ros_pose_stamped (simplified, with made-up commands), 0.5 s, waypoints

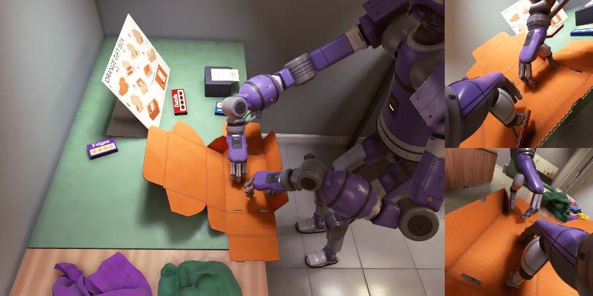R 518 30 817, -10 2 -99, 11 99 1, 83, tips 14 -3 124, 21 95 125, 3 95 123, -13 96 122. L 476 151 848, 4 -11 -99, -93 35 -8, 33, tips 14 -24 124, 21 -72 125, 4 -72 125, -12 -73 122. Base. Camera 729 719 1773, -12 -63 -77, -99 12 6
right_pose: {position: {x: 0.5183, y: 0.0297, z: 0.8165}, orientation: {x: -0.055, y: -0.997, z: -0.010, w: 0.053}}
right_gripper: {position: 0.0828}
right_thumb: {thumb_x: 0.0142, thumb_y: -0.0027, thumb_z: 0.1240}
right_index: {index_x: 0.0208, index_y: 0.0951, index_z: 0.1254}
right_middle: {middle_x: 0.0034, middle_y: 0.0951, middle_z: 0.1234}
right_ring: {ring_x: -0.0128, ring_y: 0.0964, ring_z: 0.1218}
left_pose: {position: {x: 0.4765, y: 0.1511, z: 0.8475}, orientation: {x: 0.567, y: -0.822, z: 0.059, w: 0.015}}
left_gripper: {position: 0.0326}
left_thumb: {thumb_x: 0.0140, thumb_y: -0.0245, thumb_z: 0.1237}
left_index: {index_x: 0.0209, index_y: -0.0721, index_z: 0.1252}
left_middle: {middle_x: 0.0040, middle_y: -0.0721, middle_z: 0.1253}
left_ring: {ring_x: -0.0123, ring_y: -0.0725, ring_z: 0.1216}
base: {forward: 0.0000, left: 0.0000, turn_left: 0.000}

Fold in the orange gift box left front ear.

right_pose: {position: {x: 0.5140, y: 0.0264, z: 0.8044}, orientation: {x: -0.054, y: -0.997, z: -0.003, w: 0.062}}
right_gripper: {position: 0.0817}
right_thumb: {thumb_x: 0.0150, thumb_y: -0.0009, thumb_z: 0.1250}
right_index: {index_x: 0.0207, index_y: 0.0944, index_z: 0.1255}
right_middle: {middle_x: 0.0040, middle_y: 0.0950, middle_z: 0.1250}
right_ring: {ring_x: -0.0128, ring_y: 0.0966, ring_z: 0.1218}
left_pose: {position: {x: 0.4706, y: 0.1477, z: 0.8436}, orientation: {x: 0.567, y: -0.822, z: 0.053, w: 0.016}}
left_gripper: {position: 0.0344}
left_thumb: {thumb_x: 0.0162, thumb_y: -0.0223, thumb_z: 0.1242}
left_index: {index_x: 0.0210, index_y: -0.0722, index_z: 0.1252}
left_middle: {middle_x: 0.0041, middle_y: -0.0717, middle_z: 0.1255}
left_ring: {ring_x: -0.0123, ring_y: -0.0724, ring_z: 0.1216}
base: {forward: 0.0000, left: -0.0001, turn_left: 0.000}
